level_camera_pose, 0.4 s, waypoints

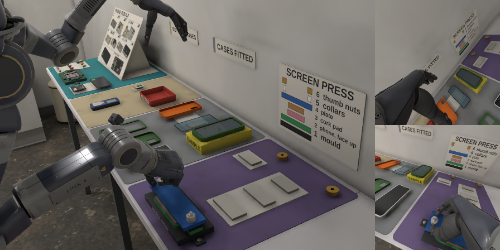R -113 554 833, -20 90 39, 89 0 45, 16, tips 15 25 124, 15 68 125, 6 44 68, -10 41 61, -22 41 54. L -94 298 1211, 0 100 -1, -99 0 -14, 96, tips 15 12 123, 21 -106 124, 4 -106 125, -13 -107 122, -28 -104 102. Base. Camera 610, -4 44 90, 100 9 0
R472638458480590539589500545016t500500500i500500500m500500500r500500500l500500500 L476574553500600499401500486096t500500500i500500500m500500500r500500500l500500500 B500500500

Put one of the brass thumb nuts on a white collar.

R472637458480590539589500545019i500502500m500501504r500499504l500500503
